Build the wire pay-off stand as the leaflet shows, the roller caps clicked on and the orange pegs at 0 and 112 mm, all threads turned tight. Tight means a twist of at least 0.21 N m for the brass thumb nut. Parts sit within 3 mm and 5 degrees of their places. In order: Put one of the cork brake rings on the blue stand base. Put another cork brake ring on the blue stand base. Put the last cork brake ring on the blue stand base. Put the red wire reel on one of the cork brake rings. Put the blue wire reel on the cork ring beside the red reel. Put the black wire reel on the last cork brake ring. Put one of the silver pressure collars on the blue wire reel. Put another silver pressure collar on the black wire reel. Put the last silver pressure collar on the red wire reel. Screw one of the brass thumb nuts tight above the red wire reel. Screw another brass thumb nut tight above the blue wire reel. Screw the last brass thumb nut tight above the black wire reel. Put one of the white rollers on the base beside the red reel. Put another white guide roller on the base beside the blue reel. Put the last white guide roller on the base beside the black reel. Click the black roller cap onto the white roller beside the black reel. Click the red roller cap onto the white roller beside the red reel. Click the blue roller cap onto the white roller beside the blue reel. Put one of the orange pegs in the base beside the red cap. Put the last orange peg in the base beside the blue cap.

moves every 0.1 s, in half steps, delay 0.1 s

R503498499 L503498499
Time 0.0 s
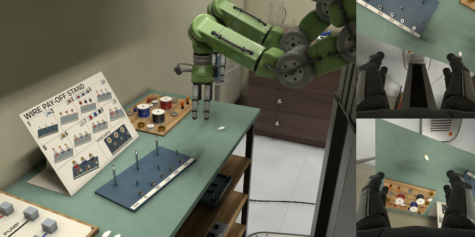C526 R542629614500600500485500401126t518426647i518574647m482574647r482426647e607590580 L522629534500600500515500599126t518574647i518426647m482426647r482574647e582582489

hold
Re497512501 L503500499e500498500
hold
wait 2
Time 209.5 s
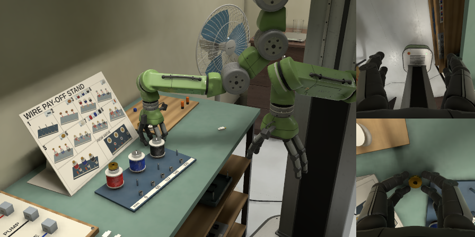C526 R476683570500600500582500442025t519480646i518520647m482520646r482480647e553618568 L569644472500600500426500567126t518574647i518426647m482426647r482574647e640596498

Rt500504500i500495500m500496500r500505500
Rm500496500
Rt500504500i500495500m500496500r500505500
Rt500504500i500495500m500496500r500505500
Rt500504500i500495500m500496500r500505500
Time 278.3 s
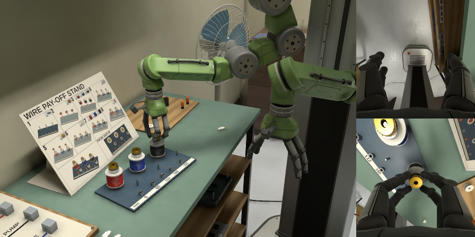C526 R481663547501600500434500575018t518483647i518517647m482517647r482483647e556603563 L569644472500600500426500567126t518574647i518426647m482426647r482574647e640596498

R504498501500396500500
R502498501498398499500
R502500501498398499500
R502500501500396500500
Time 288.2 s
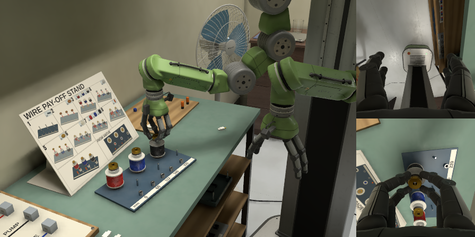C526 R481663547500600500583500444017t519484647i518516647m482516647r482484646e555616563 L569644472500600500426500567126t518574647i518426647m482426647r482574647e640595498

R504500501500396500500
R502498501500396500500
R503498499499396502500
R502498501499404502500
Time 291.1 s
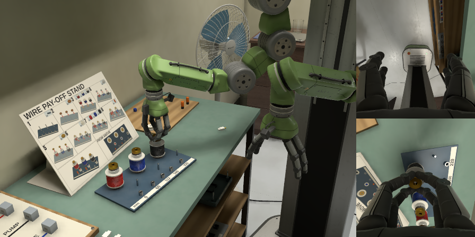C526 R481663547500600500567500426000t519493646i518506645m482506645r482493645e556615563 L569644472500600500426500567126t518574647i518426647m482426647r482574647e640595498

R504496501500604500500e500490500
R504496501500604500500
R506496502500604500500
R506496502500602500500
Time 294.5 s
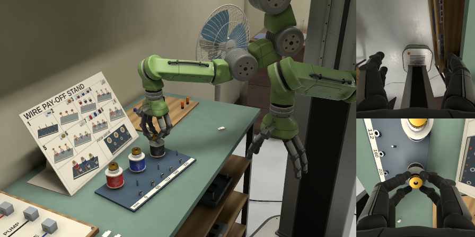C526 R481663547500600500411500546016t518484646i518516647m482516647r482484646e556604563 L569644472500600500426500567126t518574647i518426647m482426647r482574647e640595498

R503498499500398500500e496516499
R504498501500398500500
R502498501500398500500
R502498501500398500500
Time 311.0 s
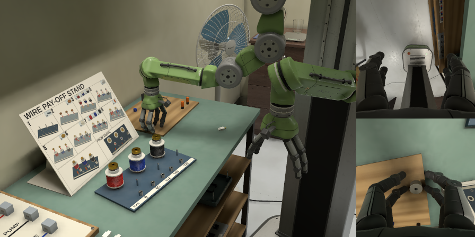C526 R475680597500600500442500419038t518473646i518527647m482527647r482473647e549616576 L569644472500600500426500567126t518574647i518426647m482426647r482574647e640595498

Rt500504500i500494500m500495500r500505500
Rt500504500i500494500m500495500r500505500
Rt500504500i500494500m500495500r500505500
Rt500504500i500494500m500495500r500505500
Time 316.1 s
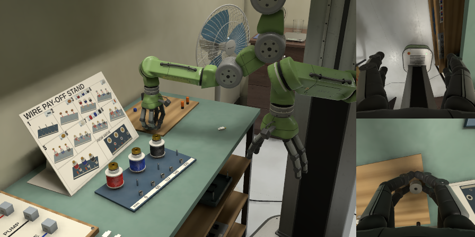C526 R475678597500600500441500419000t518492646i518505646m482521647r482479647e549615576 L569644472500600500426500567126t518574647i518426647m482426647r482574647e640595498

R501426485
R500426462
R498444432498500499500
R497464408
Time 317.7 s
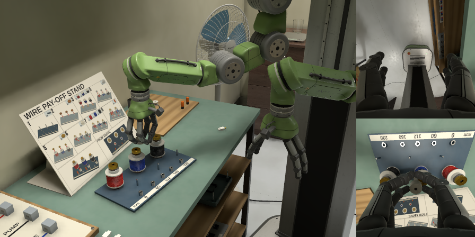C526 R472654520500600500441500419000t518491646i518504646m482521647r482480647e541601552 L569644472500600500426500567126t518574647i518426647m482426647r482574647e640595498

R497490402
R498502417
R500518439
R502534463
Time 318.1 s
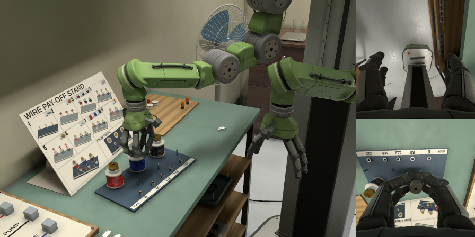C526 R471654503500600500441500419000t518491646i518504646m482521647r482480647e537598544 L569644472500600500426500567126t518574647i518426647m482426647r482574647e640595498

R502544482e497522491 Le500500500
R502548494r500506498
R503550499
R502546501
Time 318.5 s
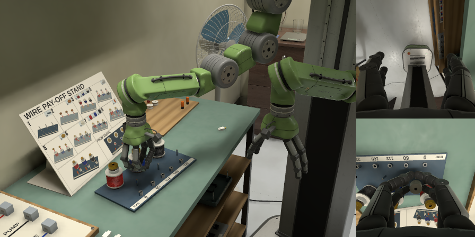C526 R471664499500600500441500419000t518491646i518504646m482521647r482480647e536601541 L569644472500600500426500567126t518574647i518426647m482426647r482574647e640595498

R501536503
R502522501
R502508501
hold
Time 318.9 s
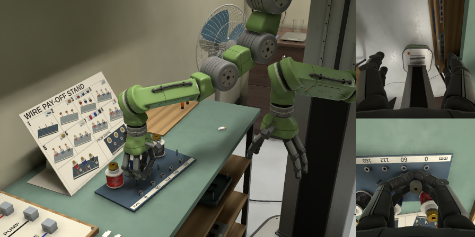C526 R471671499500600500441500419000t518491646i518504646m482521647r482480647e536604541 L569644472500600500426500567126t518574647i518426647m482426647r482574647e640595498

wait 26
Rt500503499
hold
hold
hold
hold
hold
hold
hold
Rt500502499
hold
R501500503
R499504504
R499508504
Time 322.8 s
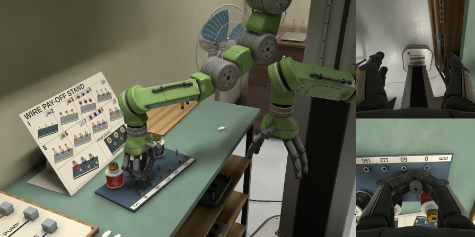C526 R471671499500600500442500419000t518491646i518504646m482521647r482480647e536604541 L569644472500600500426500567126t518574647i518426647m482426647r482574647e640595498

R501510503
R502512501
R502512501
R501514503494500492500
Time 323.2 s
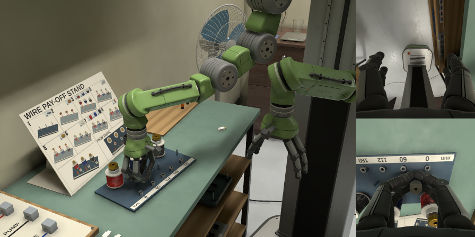C526 R470674500500600500441500419000t518491646i518504646m482521647r482480647e535605541 L569644472500600500426500567126t518574647i518426647m482426647r482574647e640595498

R499516502487500483500
R499512504486500480500
R499510504487500483500
R499508502488500485500
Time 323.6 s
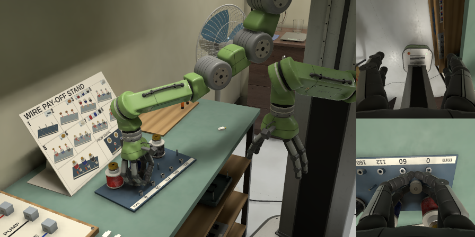C526 R470677500511599492442500419000t518491646i518504646m482521647r482480647e531603542 L569644472500600500426500567126t518574647i518426647m482426647r482574647e640595498

R501506503490500486500
R501502503492500491500
hold
hold
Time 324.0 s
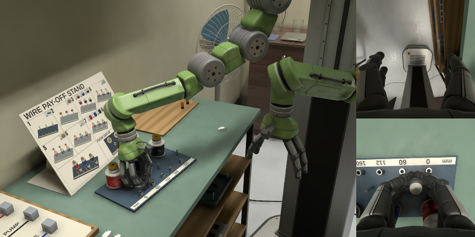C526 R470679500520597485441500419000t518491646i518504646m482521647r482480647e525600542 L569644472500600500426500567126t518574647i518426647m482426647r482574647e640595498

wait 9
Rt500500499i500499499m500495498r500505498
Rt500491500i500510500m500499499r500500499
Rt500482501i500522501m500505500r500495500
Rt500481501i500524501m500506500r500493500
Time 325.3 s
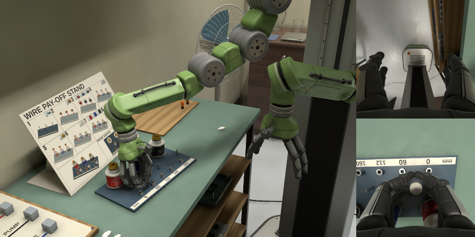C526 R470679500519597485441499419000t518489645i518506646m482521647r482479646e525600542 L569644472500600500426500567126t518574647i518426647m482426647r482574647e640595498

Rm500506500r500493501
Rt500495500i500508500r500496500
Rt500499500i500502500m500501500r500499500
Rt500501500
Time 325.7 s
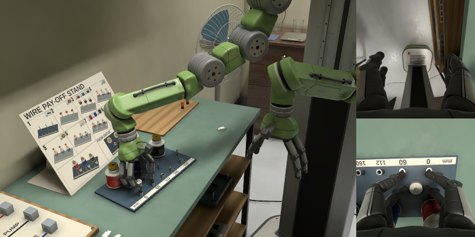C526 R470679500520597485441500419042t518471647i518528647m482528647r482472647e525600542 L569644472500600500426500567126t518574647i518426647m482426647r482574647e640595498

R502494501
R502486501
R504476501503500503500t500501500i500499500
R508468503509498511500
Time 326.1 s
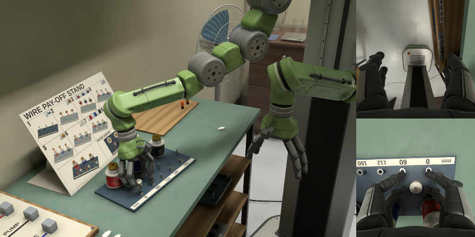C526 R470676500519597486441500419041t518472647i518528647m482527647r482472647e526600543 L569644472500600500426500567126t518574647i518426647m482426647r482574647e640595498

R511464506513498517500
R512464508513498517500
R521468520513496517500
R537478546513492517500
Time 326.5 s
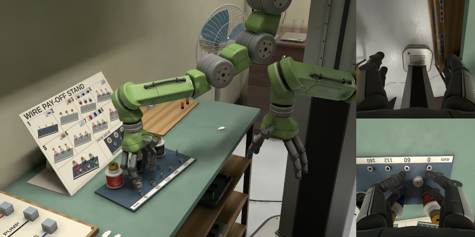C526 R471670502508600494443499418040t518472647i518528647m482527647r482472647e533602543 L569644472500600500426500567126t518574647i518426647m482426647r482574647e640595498

R553488568510488514500
R563496582506488506500
R567502590502488501500e574530555
R565506589501486498500e573528552
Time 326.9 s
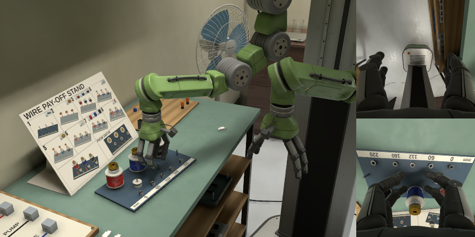C526 R484668519499600500450499413039t518472647i518528647m482527647r482472647e553610555 L569644472500600500426500567126t518574647i518426647m482426647r482574647e640595498

R562506584501486498500e569522545
R555504575503488499500
R543504559503490499500
R533504541501494496500
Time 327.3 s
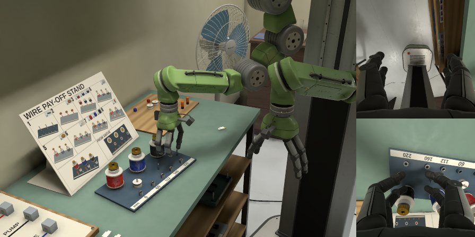C526 R494668534499600500458499409039t518472647i518528647m482527647r482472647e565613563 L569644472500600500426500567126t518574647i518426647m482426647r482574647e640596498

R520502523501496498500
hold
R503500503
hold
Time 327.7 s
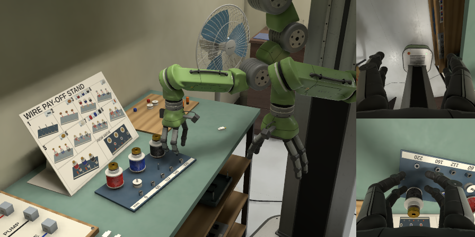C526 R498669538499600500460500408039t518472647i518528647m482527647r482472647e570614565 L569644472500600500426500567126t518574647i518426647m482426647r482574647e640596498

hold
B496499500
B484497500
B472495500
B468495500
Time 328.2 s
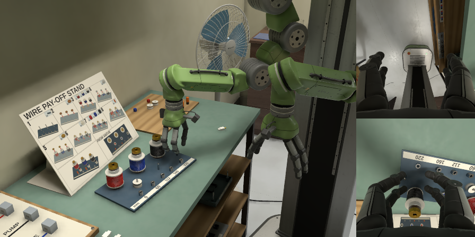C526 R498669540500600501460501408039t518472647i518528647m482527647r482472647e571613567 L570645473501600501426500567126t518574647i518426647m482426647r482574647e641596500

B475496500
hold
hold
hold
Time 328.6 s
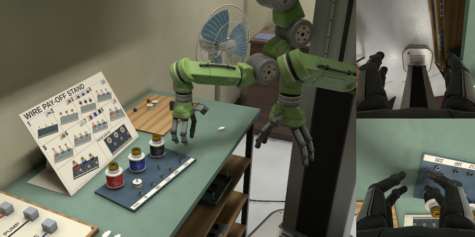C526 R506668552499600499460499408039t518472647i518528647m482527647r482472647e577614576 L578643485500600499426500567126t518574647i518426647m482426647r482574647e647596509

hold
hold
hold
hold
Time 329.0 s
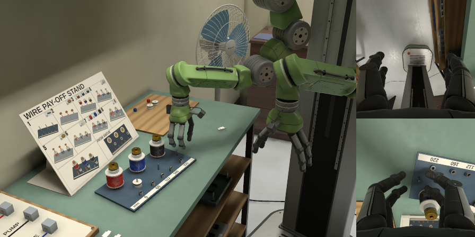C526 R503669547500600501460501408039t518472647i518528647m482527647r482472647e576614575 L575645481501600501426500567126t518574647i518426647m482426647r482574647e647596508

hold
hold
hold
R496502520500496500500
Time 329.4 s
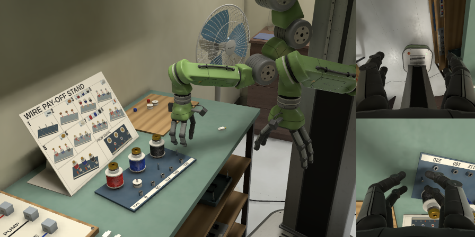C526 R505669549500600500460500408039t518472647i518528647m482527647r482472647e577614576 L576644483500600500426500567126t518574647i518426647m482426647r482574647e647596508

R492500548500492500500
R486500580500488500500
R479502600500486500500
R476504610500484500500
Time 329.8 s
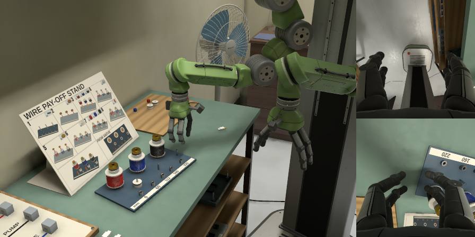C526 R502669561500600500466500406039t518472647i518528647m482527647r482472647e576614577 L576644483500600500426500567126t518574647i518426647m482426647r482574647e647596508

R474504609502482501500
R474504609502482501500
R476504610502482501500
R477504613502482501500
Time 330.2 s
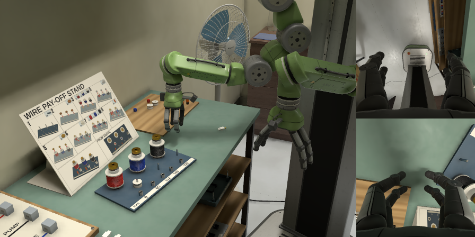C526 R496670585500600499479499402039t518472647i518528647m482527647r482472647e571616580 L576644483500600500426500567126t518574647i518426647m482426647r482574647e647596508

R477502613502482501500
R475502612502482501500
R475504612504482501500
R476502610504482501500
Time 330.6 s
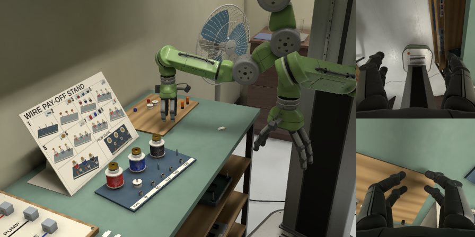C526 R491671606500600499491499400039t518472647i518528647m482527647r482472647e564616585 L576644483500600500426500567126t518574647i518426647m482426647r482574647e647596508

R476502610502482501500
R475502612502482501500
R473502611502482501500
R475502612504484501500
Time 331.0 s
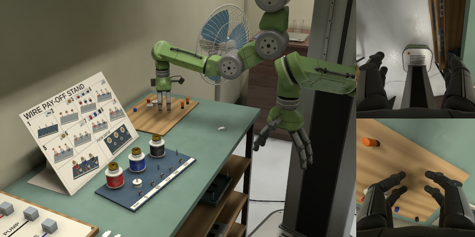C526 R484673633501600499506499400039t518472647i518528647m482527647r482472647e550612598 L575644483500600500426500567126t518574647i518426647m482426647r482574647e647596508

R476500610503484503500
R477500600501484503500
R479500588502484501500
R485500564504488501500
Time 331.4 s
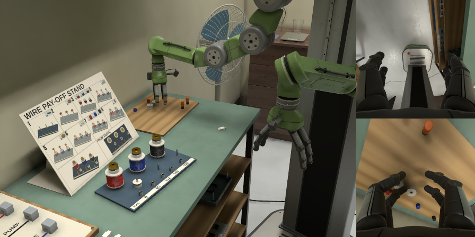C526 R479674653501600499516499401039t518472647i518528647m482527647r482472647e542607609 L575644483500600500426500567126t518574647i518426647m482426647r482574647e647596508

R490498541503494503500
R498498518
hold
hold
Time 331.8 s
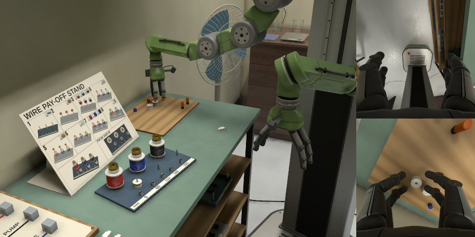C526 R476674663500600500522500402039t518472647i518528647m482527647r482472647e537601616 L575644483500600500426500567126t518574647i518426647m482426647r482574647e647596508

hold
hold
R503512499
R505526497
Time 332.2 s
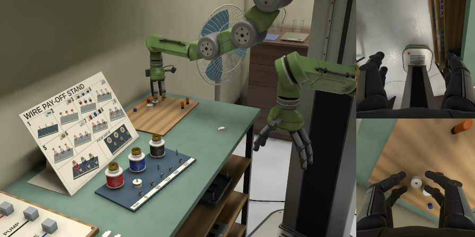C526 R477674663500600500522500402039t518472647i518528647m482527647r482472647e537602616 L576644483500600500426500567126t518574647i518426647m482426647r482574647e647596508

R505526497
R503520499500500500500
hold
R503502499
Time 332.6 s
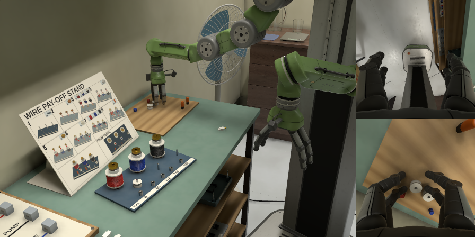C526 R477679663500600500522500402039t518472647i518528647m482527647r482472647e537602616 L576644483500600500426500567126t518574647i518426647m482426647r482574647e647596508

hold
hold
hold
Rt500505500i500495500m500495500r500505500
hold
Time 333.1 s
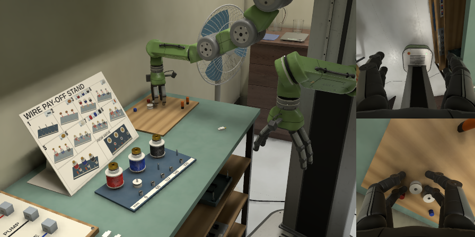C526 R477680663500600500522500402039t518472647i518528647m482527647r482472647e537602616 L576644483500600500426500567126t518574647i518426647m482426647r482574647e647596508

R504498499t500505500i500495500m500495500r500505500
Rt500505500i500494500m500495500r500505500
Rt500505500i500495500m500495500r500505500
Rt500505500i500494500m500499500r500501500
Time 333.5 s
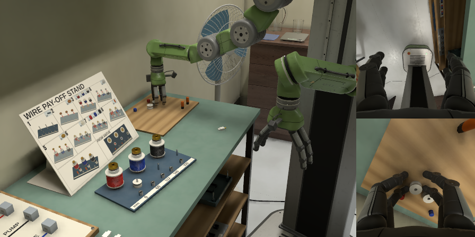C526 R477680663500600500522500402028t518479647i518522647m482522647r482478647e537603616 L576644483500600500426500567126t518574647i518426647m482426647r482574647e647596508

Rt500505500i500494500
Rt500505500i500494500r500500499
Rt500505500i500494500
Rt500505500i500494500
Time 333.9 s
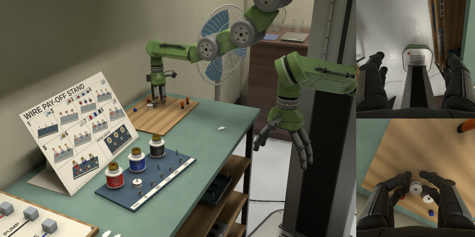C526 R477680663500600500522500402012t518486647i518514647m482522647r482478647e537603616 L576644483500600500426500567126t518574647i518426647m482426647r482574647e647596508

Rt500505500i500494500
Rt500505500i500494499r500500501
Rt500505500i500494499r500500501
Rt500503500i500498500m500498500r500501500
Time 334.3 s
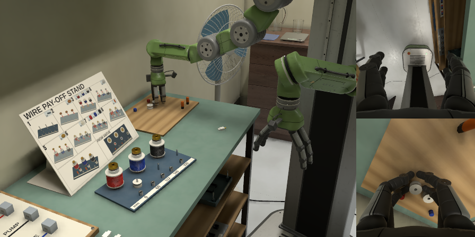C526 R477680663500600500522500402000t518492647i518507647m482522647r482477647e537603616 L576644483500600500426500567126t518574647i518426647m482426647r482574647e647596508

Rt500503498i500494497m500492497r500508497
Rt500509495i500486492m500483494r500516494
Rt500509495i500485492m500483494r500517494
Rt500502499i500496499m500494499r500505499
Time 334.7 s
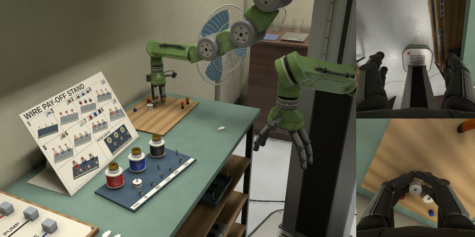C526 R477680663500600500522500402000t518494646i518506646m482520646r482479646e537603616 L576644483500600500426500567126t518574647i518426647m482426647r482574647e647596508

Rt500501499i500497499m500496499r500504499
Rt500500499i500498499
hold
hold
hold
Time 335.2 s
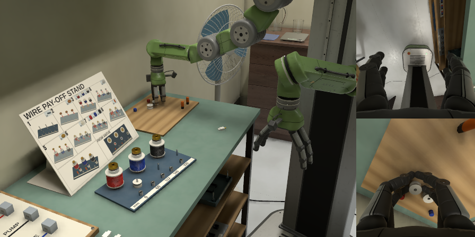C526 R477680663500600500522500402000t518493646i518506646m482520647r482478646e537603616 L576644483500600500426500567126t518574647i518426647m482426647r482574647e647596508

hold
Rt500503500i500497499
hold
hold
Rt500502499
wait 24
R502486501
R503468499
R506458487500502500500
R513460467500506500500
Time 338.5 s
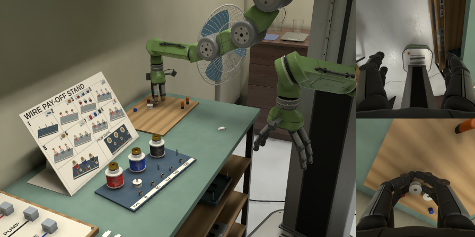C526 R477677663500600500522500402000t518493646i518506646m482520647r482478646e537602616 L575644483500600500426500567126t518574647i518426647m482426647r482574647e647596508

R522470442500510500500e531532458
R531486415500514500500e543544443
R534496398498518499500
R536500392498518499500
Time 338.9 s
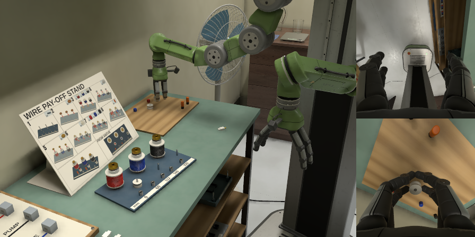C526 R481671651499600501515501401000t518493646i518506646m482520647r482478646e545609606 L576644483500600500426500567126t518574647i518426647m482426647r482574647e647595508

R538502393499518497500
R538502395499518497500
R538500395496518499500
R538500393496518499500
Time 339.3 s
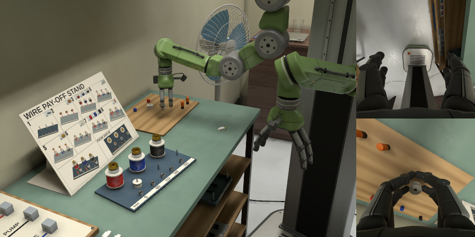C526 R489671628500600502501502400000t518493646i518506646m482520647r482478646e557615592 L576644483500600500426500567126t518574647i518426647m482426647r482574647e647595508

R536500392498518499500
R538500395498518499500
R538500393498518499500
R538500393498518499500
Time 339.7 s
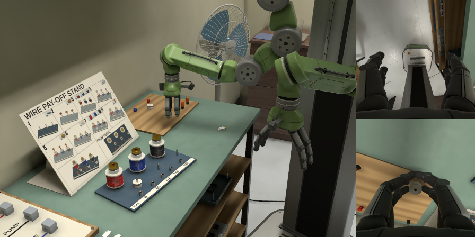C526 R497671603500600501486501401000t518493646i518506646m482520647r482478646e573617581 L576644483500600500426500567126t518574647i518426647m482426647r482574647e647595508

R536500392496518499500
R536502394496518499500
R530502392498518499500
R523500389498518499500
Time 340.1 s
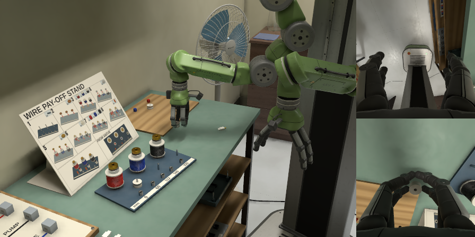C526 R504671583500600501475501403000t518493646i518506646m482520647r482478646e580616579 L576644483500600500426500567126t518574647i518426647m482426647r482574647e647595508

R510500387498518499500
R498500387498518499500
R482500391496518499500
R469500392496518499500
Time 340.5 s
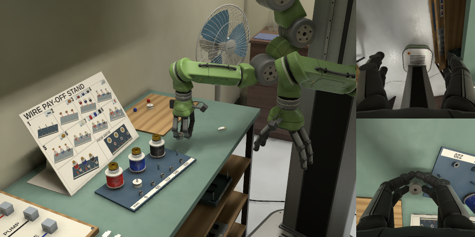C526 R505671556500600501461501408000t518493646i518506646m482520647r482478646e577613576 L576644483500600500426500567126t518574647i518426647m482426647r482574647e647595508

R459498396497518501500
R451498401497518501500e429492455
R447498408497516501500e426490452
R448498417497516501500e432486452
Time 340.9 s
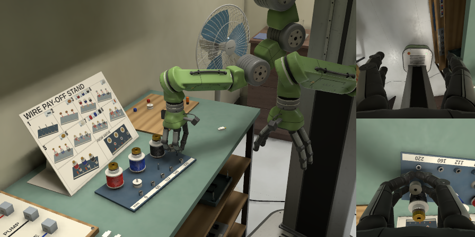C526 R497671537500600501450501413000t518493646i518506646m482520647r482478646e566612570 L576644483500600500426500567126t518574647i518426647m482426647r482574647e647596508

R459496433497512501500e444486458 Le498500499
R473498455497508501500
R486498474497506501500
hold
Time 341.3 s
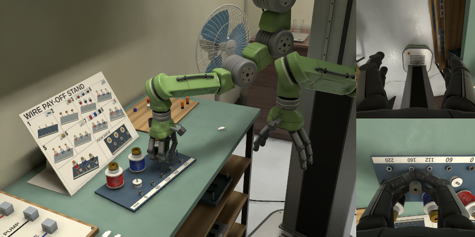C526 R487671522501600500442501418000t518493646i518506646m482520647r482478646e554609560 L575644482500600500426500567126t518574647i518426647m482426647r482574647e647596508

hold
hold
hold
hold
